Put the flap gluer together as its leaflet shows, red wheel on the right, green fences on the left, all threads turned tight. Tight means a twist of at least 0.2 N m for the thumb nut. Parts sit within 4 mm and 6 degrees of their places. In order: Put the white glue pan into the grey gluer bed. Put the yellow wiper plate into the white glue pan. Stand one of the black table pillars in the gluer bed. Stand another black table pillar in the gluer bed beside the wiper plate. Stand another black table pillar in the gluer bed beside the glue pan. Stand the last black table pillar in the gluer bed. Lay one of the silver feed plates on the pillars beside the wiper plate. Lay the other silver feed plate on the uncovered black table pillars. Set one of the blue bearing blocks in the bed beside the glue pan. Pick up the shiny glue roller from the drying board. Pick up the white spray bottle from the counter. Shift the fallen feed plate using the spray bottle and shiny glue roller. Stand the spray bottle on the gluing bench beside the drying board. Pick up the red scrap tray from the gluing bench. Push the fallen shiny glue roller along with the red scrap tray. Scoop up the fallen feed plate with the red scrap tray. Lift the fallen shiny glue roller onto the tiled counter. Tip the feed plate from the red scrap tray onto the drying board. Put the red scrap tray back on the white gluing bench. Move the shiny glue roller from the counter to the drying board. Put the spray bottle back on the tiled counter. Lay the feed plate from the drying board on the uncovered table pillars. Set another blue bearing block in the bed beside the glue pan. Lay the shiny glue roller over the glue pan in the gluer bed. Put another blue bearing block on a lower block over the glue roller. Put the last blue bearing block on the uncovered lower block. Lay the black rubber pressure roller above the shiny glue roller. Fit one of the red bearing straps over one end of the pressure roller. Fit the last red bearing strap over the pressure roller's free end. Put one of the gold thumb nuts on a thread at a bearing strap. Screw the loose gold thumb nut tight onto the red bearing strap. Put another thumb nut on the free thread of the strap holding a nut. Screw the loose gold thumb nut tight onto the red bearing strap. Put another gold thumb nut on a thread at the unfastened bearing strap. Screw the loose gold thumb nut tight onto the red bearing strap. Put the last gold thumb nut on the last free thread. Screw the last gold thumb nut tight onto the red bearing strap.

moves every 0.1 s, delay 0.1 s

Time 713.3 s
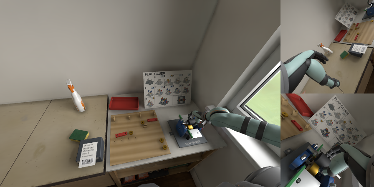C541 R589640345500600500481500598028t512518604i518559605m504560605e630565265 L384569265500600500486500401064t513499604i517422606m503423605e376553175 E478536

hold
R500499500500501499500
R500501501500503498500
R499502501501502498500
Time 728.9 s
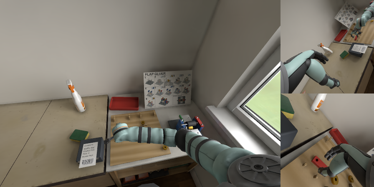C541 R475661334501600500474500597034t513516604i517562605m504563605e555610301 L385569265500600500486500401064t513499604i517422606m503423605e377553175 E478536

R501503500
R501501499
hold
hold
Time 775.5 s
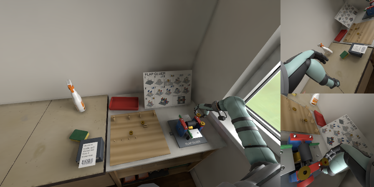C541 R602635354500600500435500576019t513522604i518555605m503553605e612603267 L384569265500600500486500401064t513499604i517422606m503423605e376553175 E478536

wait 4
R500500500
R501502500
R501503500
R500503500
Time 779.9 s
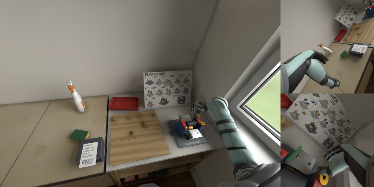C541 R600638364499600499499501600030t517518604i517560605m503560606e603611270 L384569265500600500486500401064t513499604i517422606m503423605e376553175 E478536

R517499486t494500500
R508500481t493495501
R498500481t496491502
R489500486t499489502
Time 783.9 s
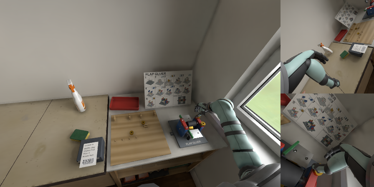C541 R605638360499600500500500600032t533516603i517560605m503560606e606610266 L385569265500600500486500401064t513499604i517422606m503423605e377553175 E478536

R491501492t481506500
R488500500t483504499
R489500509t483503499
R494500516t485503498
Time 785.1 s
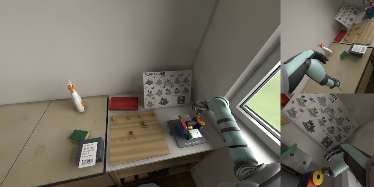C541 R602639365499600500499500600027t507521604i517560605m503560606e603610270 L384569265500600500486500401064t513499604i517422606m503423605e376553175 E478536

Rt505497501
hold
Rt504496500
Rt504496500
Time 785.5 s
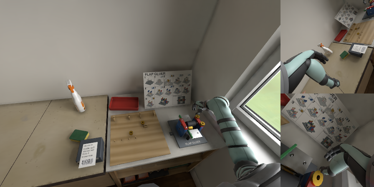C541 R602639365500600500499500600027t511520604i517560605m503560606e603610270 L384569265500600500486500401064t513499604i517422606m503423605e376553175 E478536

Rt504495500
hold
Rt504494501
Rt503494501
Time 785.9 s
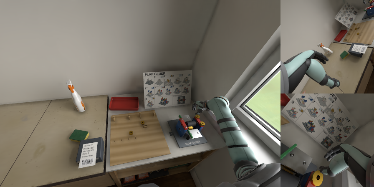C541 R602639365500600500499500600027t513520604i517560605m503560606e603610270 L384569265500600500486500401064t513499604i517422606m503423605e376553175 E478536

hold
Rt503493501
R503499495
R511499490t502493501
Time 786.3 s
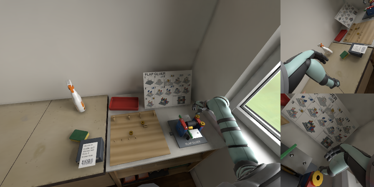C541 R602639365500600500499500600028t513520604i517560605m503560606e603610270 L384569265500600500486500401064t513499604i517422606m503423605e376553175 E478536

R512499484t501491501
R506500480t498487501
R498500479t499483502
R489500483t502482502e495508487
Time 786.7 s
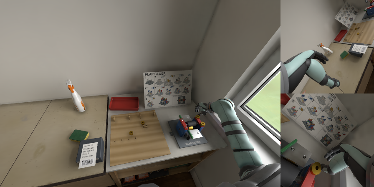C541 R605639360500600500499500600022t512526603i517560605m503560606e605609265 L384569265500600500486500401064t513499604i517422606m503423605e376553174 E478536

R483498492t504489501
R483499502
R487499510t500505500
R493499515t499509499
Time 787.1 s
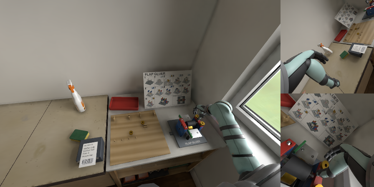C541 R600639357500600500499500600039t514508605i517560605m503560606e603612263 L384569265500600500486500401064t513499604i517422606m503423605e376553176 E478536

R503498516
R512498514t498507499
R518499506t496506499
R521499495t492504500
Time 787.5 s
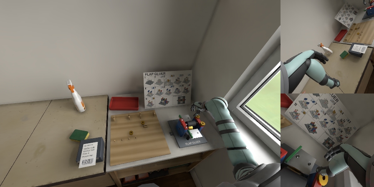C541 R600639364499600500499500600031t519516605i517560605m503560606e603611270 L384569265500600500486500401064t513499604i517422606m503423605e376553175 E478536

R519500484t491499500
R514500476t492494501
R502500477t495490501
R488499488t499493501
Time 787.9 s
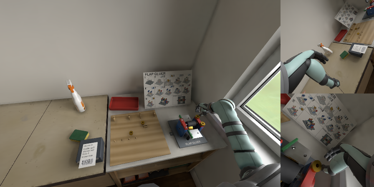C541 R606639358499600500499500600024t511524604i517560605m503560606e606610264 L384569265500600500486500401064t513499604i517422606m503423605e376553175 E478536

R480499499t502497500
R480499505t503500500
R486499510t505502500
R492498515t506506500e492502516
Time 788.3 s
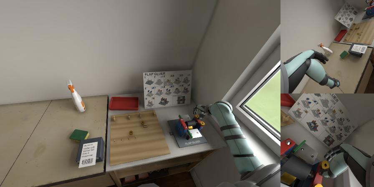C541 R600639357500600500499500600035t508513604i517560605m503560606e604612263 L384569265500600500486500401064t513499604i517422606m503423605e376553176 E478536

R501498518t504508500
R512499516t501510499
R518499507
R521499495t496504500
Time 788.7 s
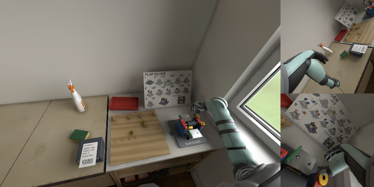C541 R600639364499600500499500600029t517519604i517560605m503560606e603611270 L384569265500600500486500401064t513499604i517422606m503423605e376553175 E478536

R519499484t495500500
R513500476t494495501
R502500477t495489502
R488499487t498488502
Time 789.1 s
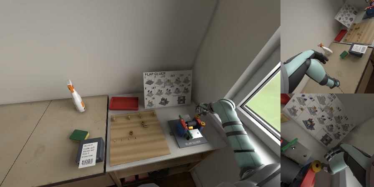C541 R606639359500600500499500600019t513529603i517560605m503560606e606610264 L384569265500600500486500401064t513499604i517422606m503423605e376553175 E478536

R484499495t500494501
R490499496t501498500
R498499495t502503500i500496500m500494500
Rt501502500
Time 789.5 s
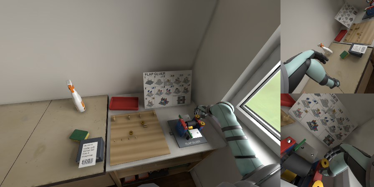C541 R602639355500600500499500600031t511517605i517560605m503560606e605611261 L384569265500600500486500401064t513499604i517422606m503423605e376553175 E478536

Rt501501500i500496500m500494500
Ri500496500m500494500
Rt501503499i500499500m500498499
Rt501510498i500495499m500497498
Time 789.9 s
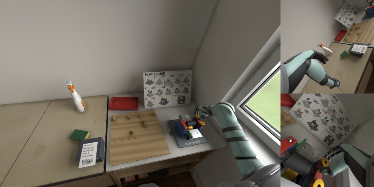C541 R602639355500600500499500600024t513519605i518556605m503554606e605611260 L384569265500600500486500401064t513499604i517422606m503423605e376553175 E478536

Rt501518495i500490497m501495497
Rt501516496
R500498499i500490497m501493498
hold
R500498499500506500500i499490497m500494498
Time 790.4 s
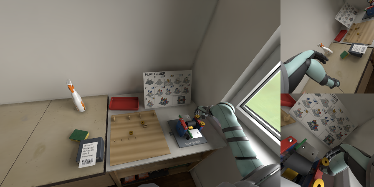C541 R602639355500600500499500600019t513523604i518556605m504554605e605611260 L384569265500600500486500401064t513499604i517422606m503423605e376553175 E478536

R500498499500517500500e487510501
R500498499500525500500
R500498499500527500500t503517495i499489496
R500498499500527499500t505519494i499488496m500493497
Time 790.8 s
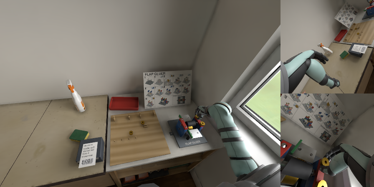C541 R602639354499600500522501598018t511523604i518555605m503553605e600615261 L384569265500600500486500401064t513499604i517422606m503423605e376553175 E478536

R500498500500527499500t506521493i499487496m500492497
R500498499501527500500t507521493
R500498499500528500500t508521493
R500498500500528500500t509521493
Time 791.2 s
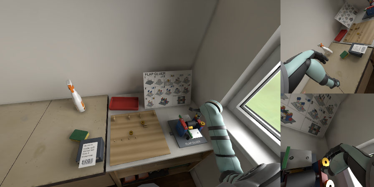C541 R602639354499600500559500581017t509524604i518554605m503553605e590620265 L384569265500600500486500401064t513499604i517422606m503423605e376553175 E478536

R500498500500527500500
R500498499500521499500
R500498499499510499500t512521493
hold
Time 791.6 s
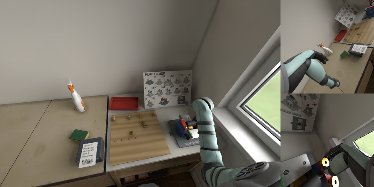C541 R602639354500600501585500553017t506524603i518553605m503553605e578623272 L384569265500600500486500401064t513499604i517422606m503423605e376553175 E478536

R500498499500501500500t514521492
hold
Rt515521492
Rt508511498i499493498m500496499
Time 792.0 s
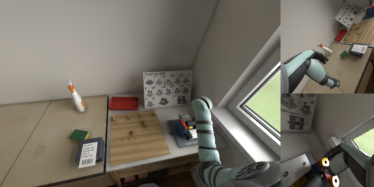C541 R602639354500600500586500551017t507524603i519554605m503553605e577623273 L384569265500600500486500401064t513499604i517422606m503423605e376553175 E478536

Rt499500500i500499500m500499500
Rt499499500i500501500m500501500
Rt500499500i500502500m500502500
Rt501498500i500502500m500502500
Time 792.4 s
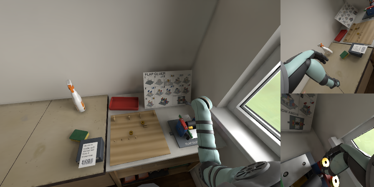C541 R602639355500600500586500551019t505522604i519555605m503554606e577623273 L384569265500600500486500401064t513499604i517422606m503423605e376553175 E478536

Rt501497500i500503500m500502500
Rt504494500i499506500m501507499
Rt505496501m501506499
Rt505497501i499503500m501504500
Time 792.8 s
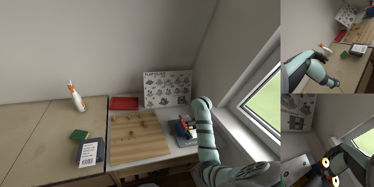C541 R602639355500600500586500551026t507519604i519558605m503558606e577623273 L384569265500600500486500401064t513499604i517422606m503423605e376553175 E478536

Rm500501500
R501499499500489500500t502500500
R501499499500471500500
R501499499500459501500e547488473
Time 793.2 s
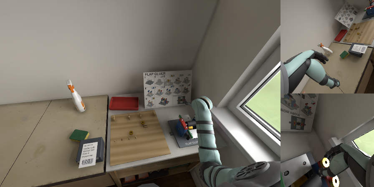C541 R602639354500600500582500557033t511516604i518562605m503562605e579623272 L384569265500600500486500401064t513499604i517422606m503423605e376553175 E478536

R501499499500455501500t501500500
R501499499501454501500
R500499499501453501500
R500498500500464501500
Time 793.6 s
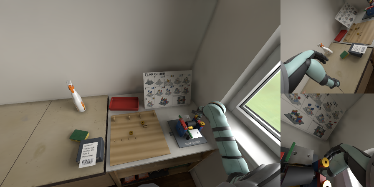C541 R602640355500600500531500595032t512517604i518562605m503562605e598616262 L384569265500600500486500401064t513499604i517422606m503423605e376553176 E478536

R501498500501483501500
Rt500505500i500495500m500495500
hold
Ri500495500m500495500
